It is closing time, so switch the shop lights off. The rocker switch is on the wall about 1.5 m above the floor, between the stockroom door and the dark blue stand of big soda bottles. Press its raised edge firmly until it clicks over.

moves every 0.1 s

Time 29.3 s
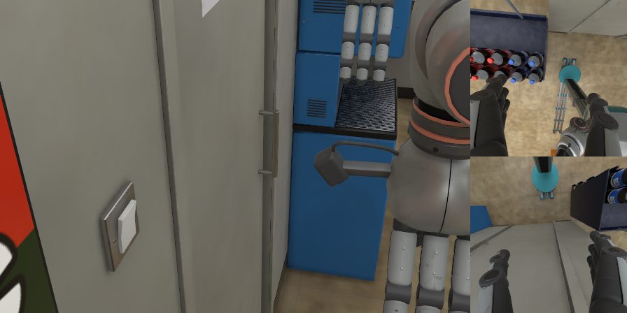C531 R550579448500600500476500403126t500425645i523574647m500574647r477574647e617562481 L542590337500600500524500597126t500576645i523426647m500426647r477426647e611569310

hold
Lt500492504i500504502m500504502r500504502
Lt500462511i500514506m500514506r500514506
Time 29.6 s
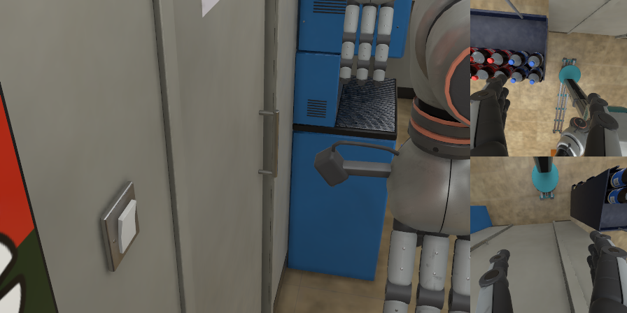C531 R550579448500600500476500403126t500425645i523574647m500574647r477574647e617562481 L542590337500600500524500597126t500575645i523426647m500426647r477426647e611569310

Lt500429507i500537510m500537510r500537510
Lt500404490i500558507m500558507r500558507
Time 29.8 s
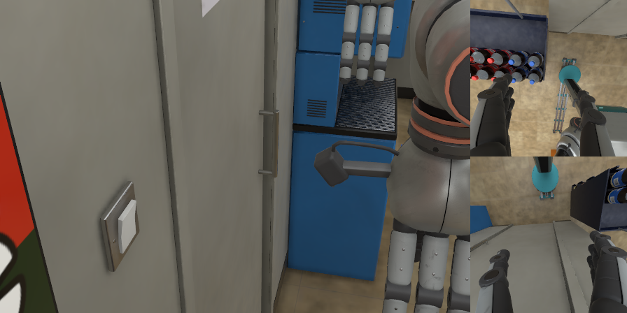C531 R550579448500600500476500403126t500425645i523574647m500574647r477574647e617562481 L542590337500600500524500597093t500549654i523438652m500438652r477439652e611569310

Lt500412476i500547504m500547504r500547504
Li500528500m500528500r500528500
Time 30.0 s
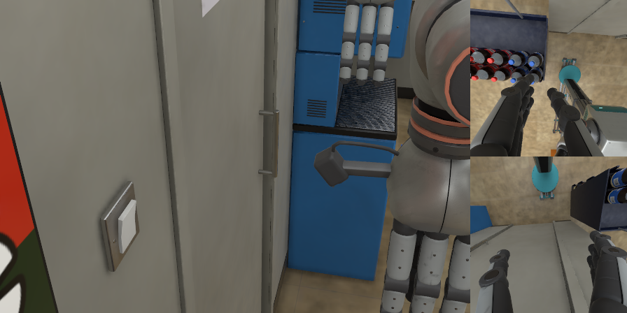C531 R550579448500600500476500403126t500425645i523574647m500574647r477574647e617562481 L542590337500600500524500597023t500507653i523467657m500467657r477467657e611569310

Lt500473486
Lt500490494i500509498m500516498r500509498
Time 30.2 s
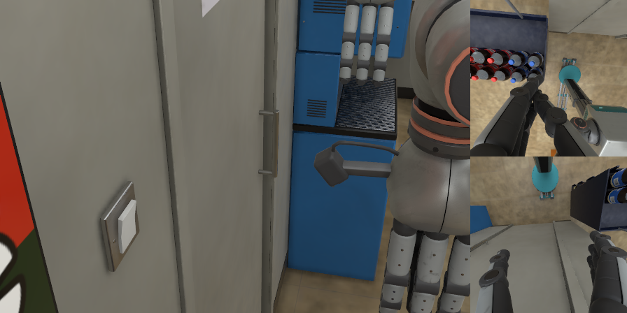C531 R550579448500600500476500403126t500425645i523574647m500574647r477574647e617562481 L542590337500600500524500597000t500480643i523483656m500470657r477483656e611569310

Lt500496496i500514490m500524490r500514490
Lt500508499i500510474m500524473r500510474
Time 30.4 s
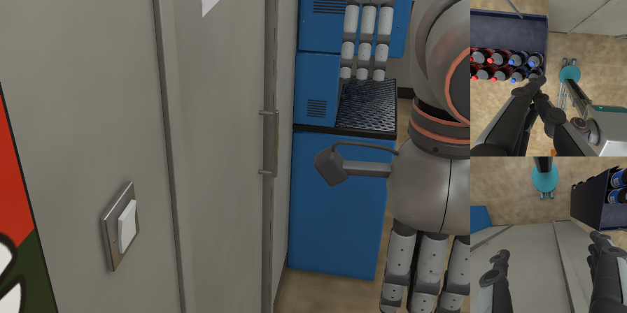C531 R550579448500600500476500403126t500425645i523574647m500574647r477574647e617562481 L542590337500600500524500597000t500482644i523490654m500472657r477490654e611569310

Lt500517500i500500459m500520457r500500459
Li500494465m500514460r500494465
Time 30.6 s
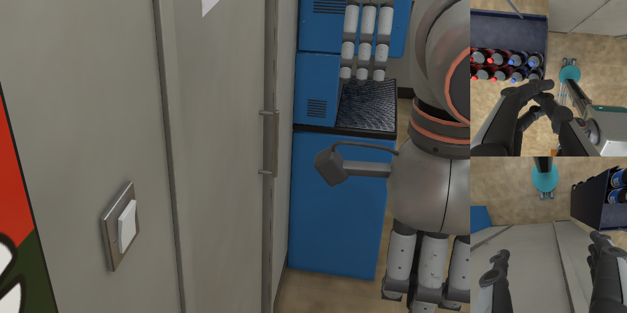C531 R550579448500600500476500403126t500425645i523574647m500574647r477574647e617562481 L542590337500600500524500597000t500483641i523499632m500473645r477499632e611569310

Lt500516503i500491480m500514468r500491480
Lt500509500m500503485
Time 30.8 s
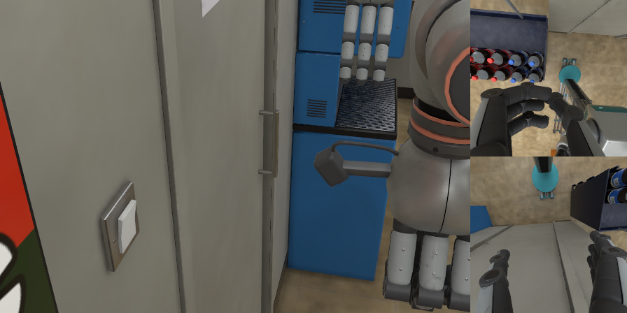C531 R550579448500600500476500403126t500425645i523574647m500574647r477574647e617562481 L542590337500600500524500597000t500496645i523493613m500488617r477493613e611569310

Lt500506500i500496497m500498497r500496497
Li500498496m500500496r500498496
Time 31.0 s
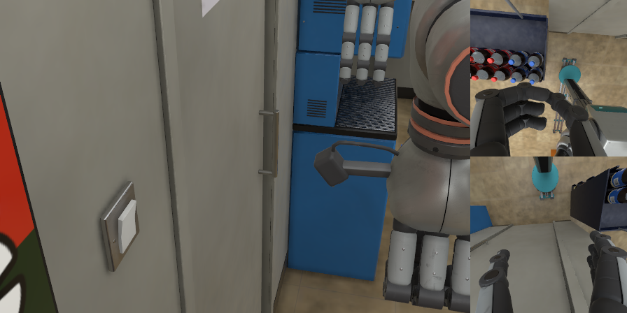C531 R550579448500600500476500403126t500425645i523574647m500574647r477574647e617562481 L542590337500600500524500597000t500499643i523490611m500486614r477490611e611569310

L498502503501500503500t500502500m500501496
L494504509502500507500t500501501m500501496
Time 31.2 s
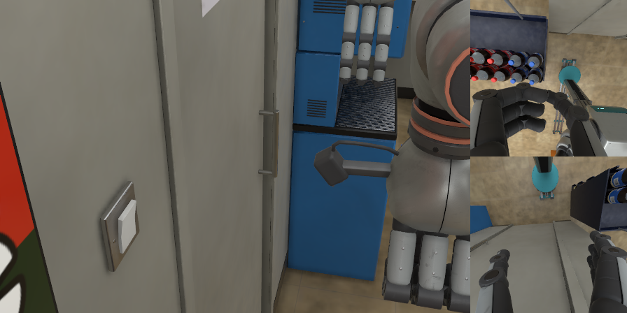C531 R550579448500600500476500403126t500425645i523574647m500574647r477574647e617562481 L541590338498600501524500597000t500501644i523490608m500487611r477490608e612569309

L490507514503501511500t500500501m500501498
L487509517504501514500
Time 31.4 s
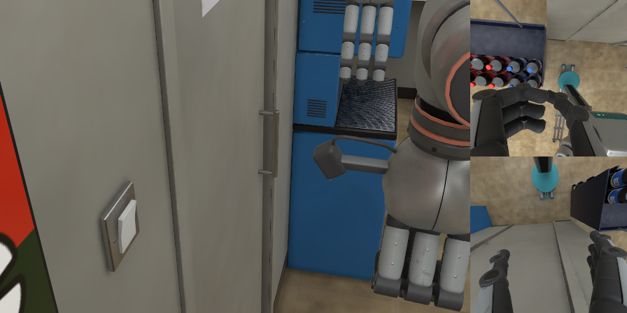C531 R550579448500600500476500403126t500425645i523574647m500574647r477574647e617562481 L539592341490600503524500597000t500501644i523489608m500487609r477489608e613570308

L486510520505501516500m500501499
L485511521505501517500t500499500m500501499
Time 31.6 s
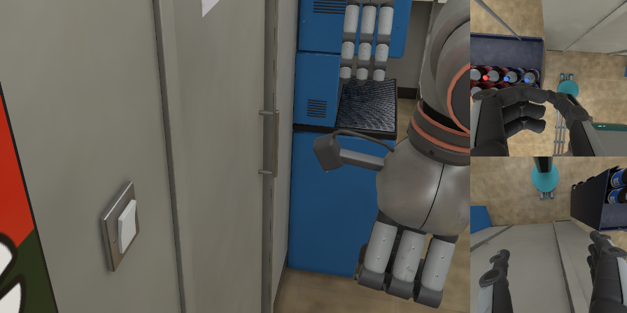C531 R550579448500600500476500403126t500425645i523574647m500574647r477574647e617562481 L535594346479598506525500597000t500501645i523489608m500488609r477489608e614571305

L484511521505501517500m500501499
L484510521505501517500
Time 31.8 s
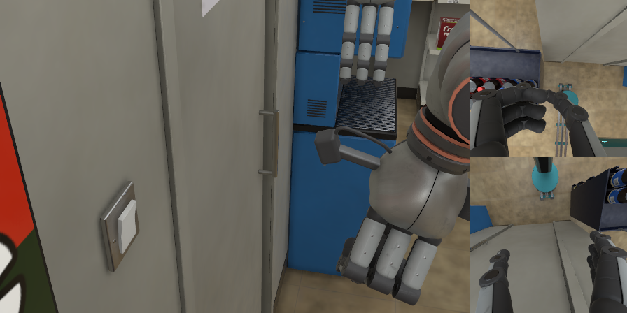C531 R550579448500600500476500403126t500425645i523574647m500574647r477574647e617562481 L532596350467594509526499597000t500501645i523489608m500488608r477489608e616573303

L484510521505501517500
L483510521505501517500
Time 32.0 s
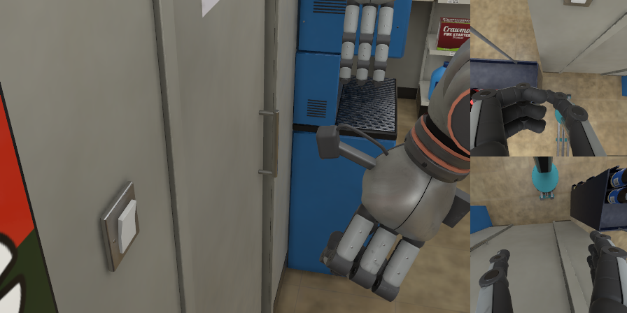C531 R550579448500600500476500403126t500425645i523574647m500574647r477574647e617562481 L529598354458590512526500597000t500500645i523489608m500489608r477489608e616575300

L482510521505501516500
L481510521505501517500
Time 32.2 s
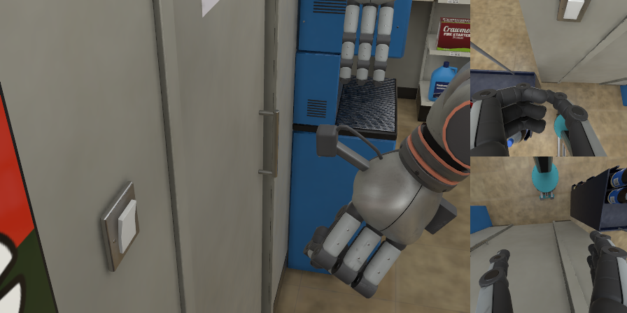C531 R550579448500600500476500403126t500425645i523574647m500574647r477574647e617562481 L525600359447583515527500596000t500500645i523489608m500489608r477489608e616577299

L480509522505501517500
L479509522505501517500
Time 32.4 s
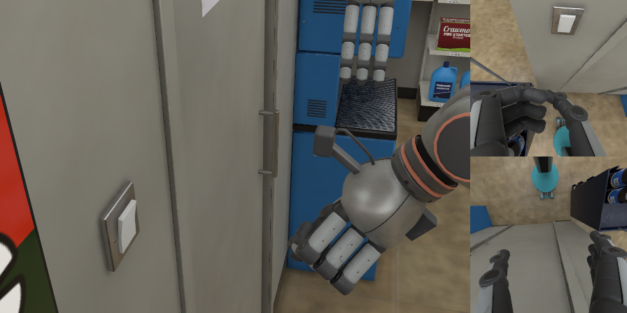C531 R550579448500600500476500403126t500425645i523574647m500574647r477574647e617562481 L519602365435574519528500596000t500500645i523489608m500489608r477489608e616578298

L478508522505501517500
L477508523505501517500
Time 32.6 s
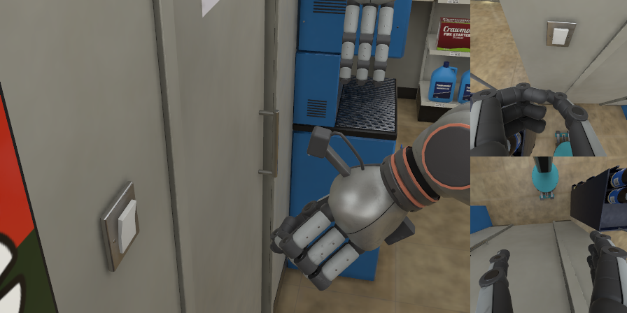C531 R550579448500600500476500403126t500425645i523574647m500574647r477574647e617562481 L514604370426564522528500596000t500500645i523489608m500489608r477489608e615578298

L476506522505501516500
L476505521504501515500
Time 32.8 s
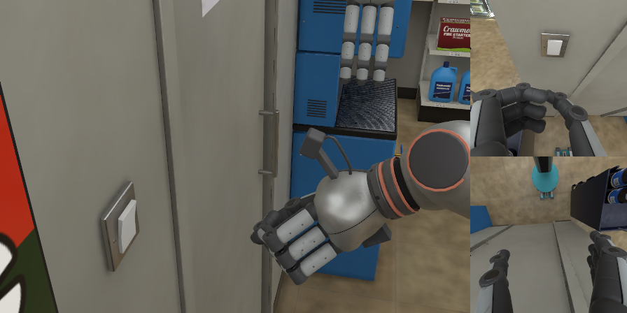C531 R550579448500600500476500403126t500425645i523574647m500574647r477574647e617562480 L509605375419554525529500596000t500500645i523489608m500489608r477489608e613576301

L478504518503501512500e489491513
L482501514503501509500e486499507
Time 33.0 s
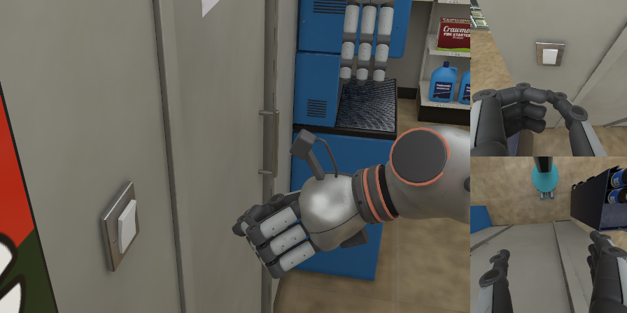C531 R550579448500600500476500403126t500425645i523574647m500574647r477574647e617562481 L504606379415546527530500595000t500500645i523489608m500489608r477489608e611574304

L489500508e489502503
L496500502501500502500
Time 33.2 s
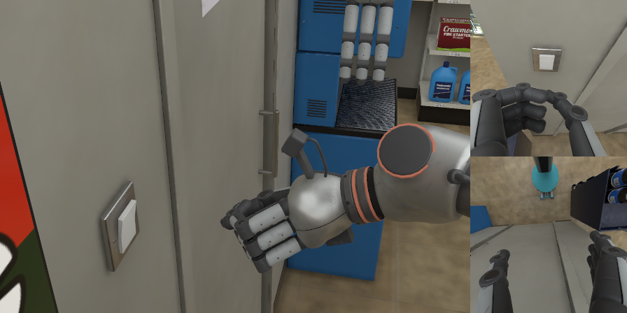C531 R550579448500600500476500403126t500425645i523574647m500574647r477574647e617562481 L501606381413542528530500595000t500500645i523489608m500489608r477489608e608574305

L499500499
hold
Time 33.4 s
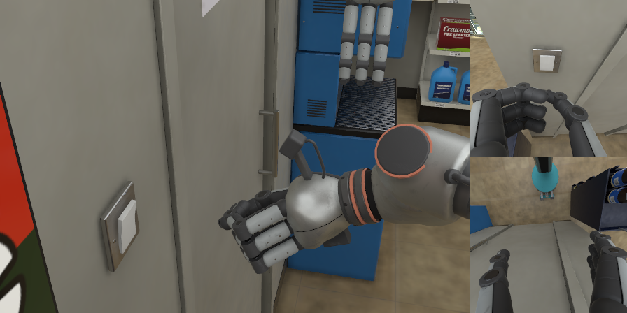C531 R550579448500600500476500403126t500425645i523574647m500574647r477574647e617562481 L500606381413541528530500595000t500500645i523489608m500489608r477489608e608574305

hold
L491501503
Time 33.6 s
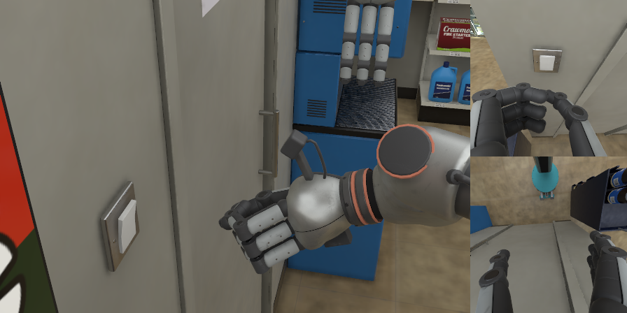C531 R550579448500600500476500403126t500425645i523574647m500574647r477574647e617562480 L501606381413541528530500595000t500500645i523489608m500489608r477489608e608574305

L476505506e478504507
L462507509e467507512
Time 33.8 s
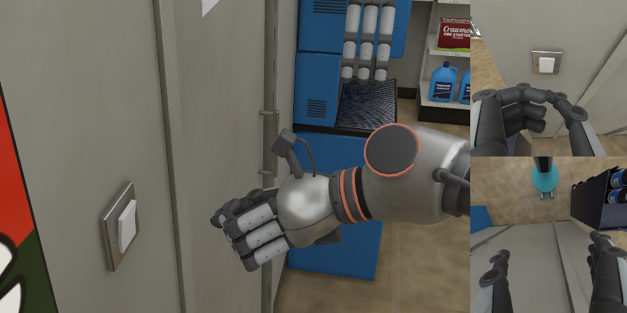C531 R551579448500600500476500403126t500425645i523574647m500574647r477574647e617562481 L498606382413541528530500595000t500500645i523489608m500489608r477489608e603575306

L453508510500500501500e463506518
L455506511e463510516
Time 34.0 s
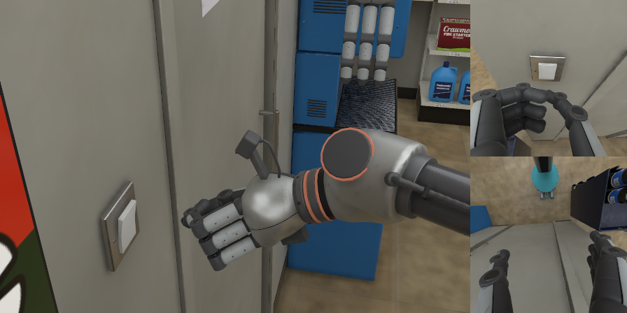C531 R550579448500600500476500403126t500425645i523574647m500574647r477574647e617562480 L486608385413541528530500595000t500500645i523489608m500489608r477489608e595576310

L464503509e469511513
L475500506
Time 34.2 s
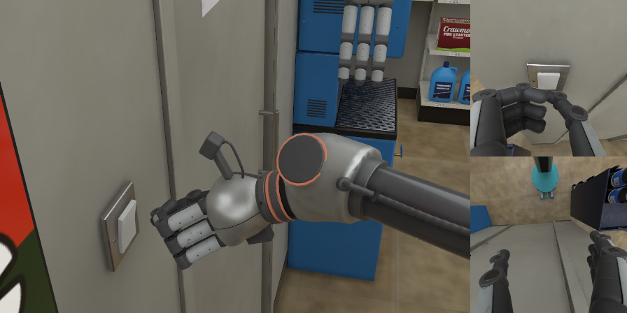C531 R550579448500600500476500403126t500425645i523574647m500574647r477574647e617562481 L479609387413541528530500595000t500500645i523489608m500489608r477489608e588579313

L484498504
L490498503
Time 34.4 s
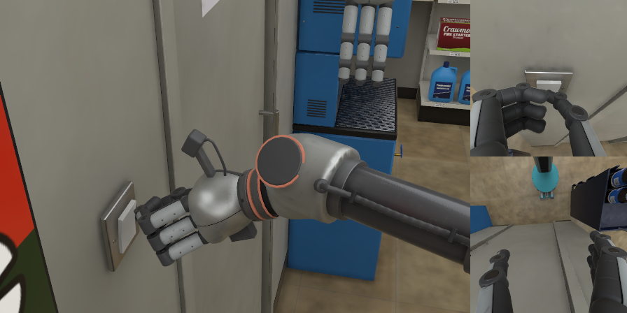C531 R550579448500600500476500403126t500425645i523574647m500574647r477574647e617562481 L473609388413541528530500595000t500500645i523489608m500489608r477489608e585580316

L492500502
L492500501
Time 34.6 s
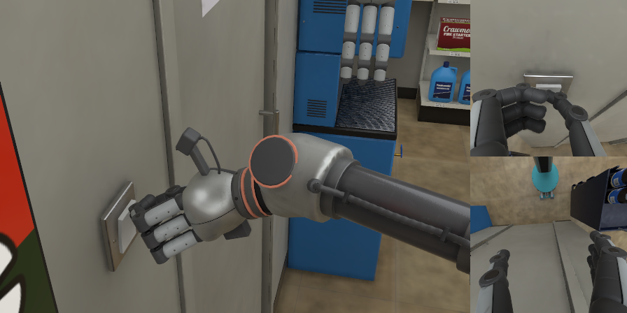C531 R551579448500600500476500403126t500425645i523574647m500574647r477574647e617562481 L472609389413540528530500595000t500500644i523489608m500489608r477489608e584580317

L491501501e493505502
L492502501e493506500
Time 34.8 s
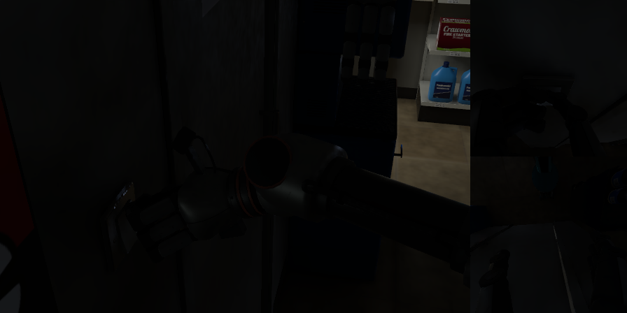C531 R551579448500600500476500403126t500425645i523574647m500574647r477574647e617562481 L471609389413540528531500595000t500499644i523489608m500489608r477489608e582581317

Le496503500
Lt500501502
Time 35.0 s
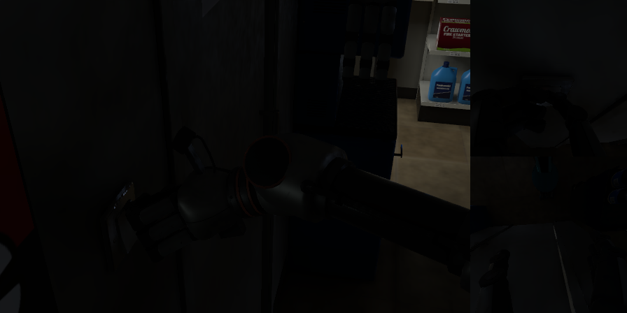C531 R551579448500600500476500403126t500425645i523574647m500574647r477574647e617562481 L471609389413540528530500595000t500499644i523489608m500489608r477489608e582581317

hold
hold
L502502498
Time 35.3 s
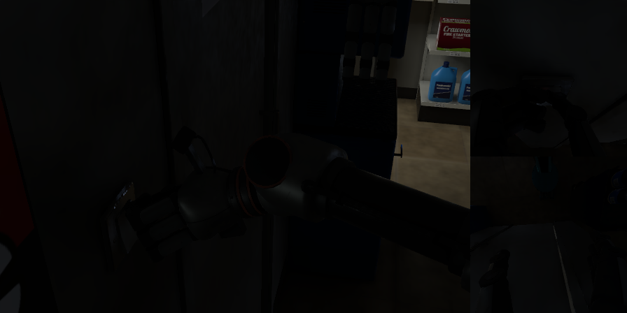C531 R551579448500600500476500403126t500425645i523574647m500574647r477574647e617562481 L471608389413540528530500595000t500499644i523489608m500489608r477489608e582581317

L513502495t500502502
L528501492t500501500
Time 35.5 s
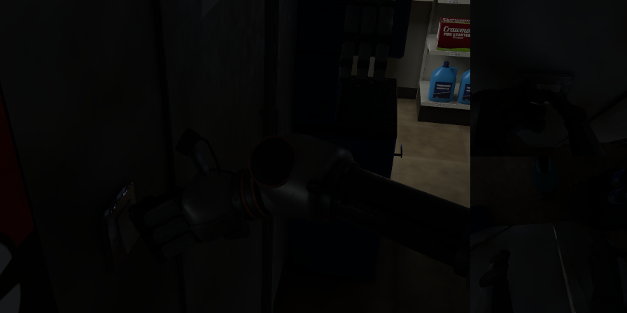C531 R550579448500600500476500403126t500425645i523574647m500574647r477574647e617562481 L473609388413540528530500595000t500500646i523489608m500489608r477489608e584581315

L543499489
L551498489t500500499e530501474
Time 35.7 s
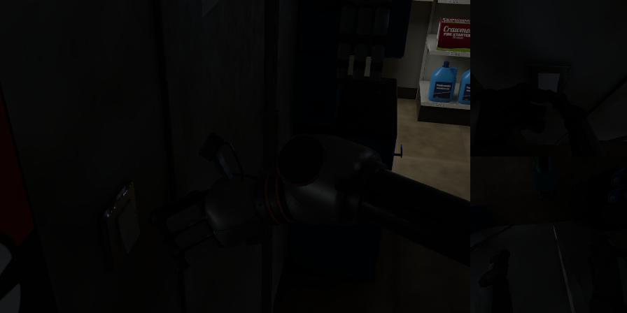C531 R549579448500600500476500403126t500425645i523574647m500574647r477574647e617562481 L481609386413540528530500595000t500500645i523489608m500489608r477489608e591580310

L549499489e528506474
L538500491
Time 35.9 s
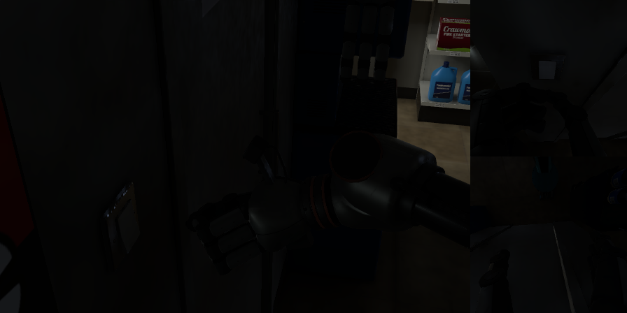C531 R551579448500600500476500403126t500425645i523574647m500574647r477574647e617562481 L493609383412539528530500595000t500500645i523489608m500489608r477489608e597581304

L525502494
L513502497
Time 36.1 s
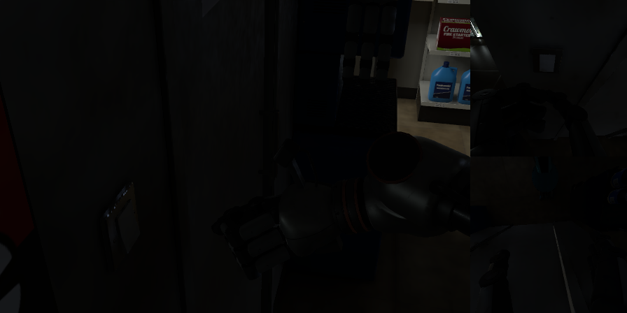C531 R551579448500600500476500403126t500425645i523574647m500574647r477574647e617562481 L499609382412539528530500595000t500500645i523489608m500489608r477489608e601582300

hold
hold
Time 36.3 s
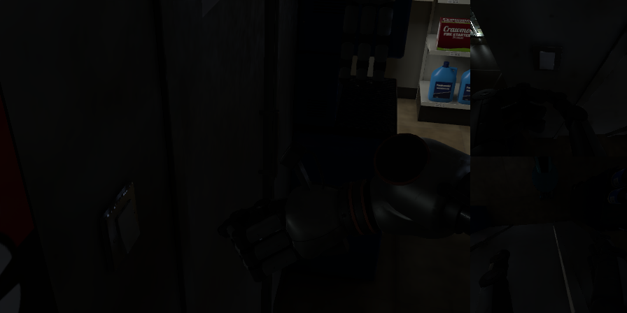C531 R550579448500600500476500403126t500425645i523574647m500574647r477574647e617562481 L500609381413540528530500595000t500500645i523489608m500489608r477489608e602582300

hold
hold
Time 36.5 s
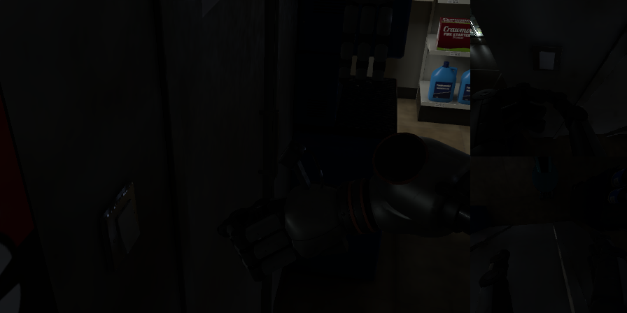C531 R550579448500600500476500403126t500425645i523574647m500574647r477574647e617562481 L500609382413540528530500595000t500500645i523489608m500489608r477489608e602582300

hold
Li500499501m500500501r500499501
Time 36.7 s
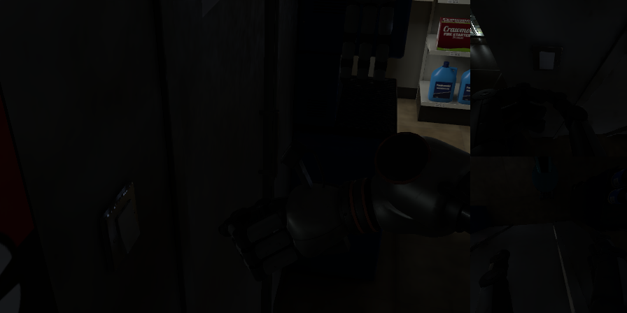C531 R550579448500600500476500403126t500425645i523574647m500574647r477574647e617562481 L501609381413540528530500595000t500500645i523489608m500489608r477489608e602582300

Lt500512505i500495513m500496513r500495513
Lt500536508i500477533m500478532r500477533
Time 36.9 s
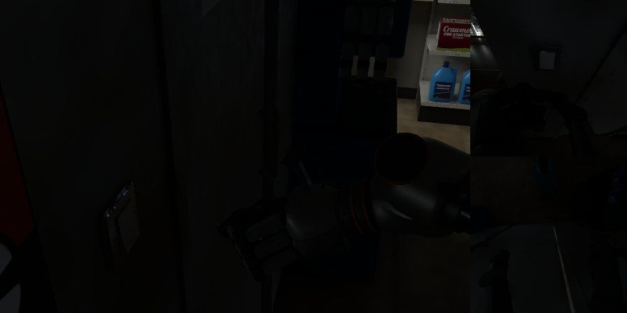C531 R550579448500600500476500403126t500425645i523574647m500574647r477574647e617562481 L500609381413540528530500595000t500502646i523488611m500488611r477488611e602582300

Lt500553506i500452538m500452537r500452538
Lt500562497i500443524m500443524r500443524
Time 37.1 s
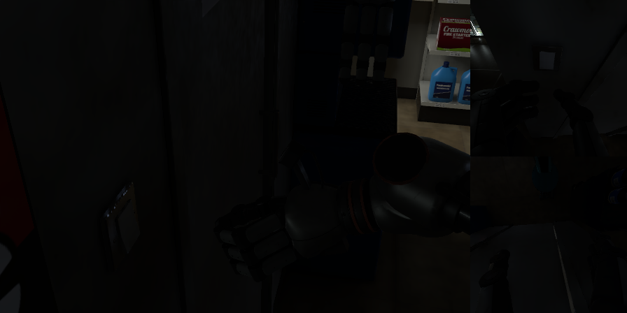C531 R550579448500600500476500403126t500425645i523574647m500574647r477574647e617562481 L500609382413540528530500595039t500526652i523469639m500469639r477469639e602582300

Lt500547494
Lt500532492i500479499r500479499
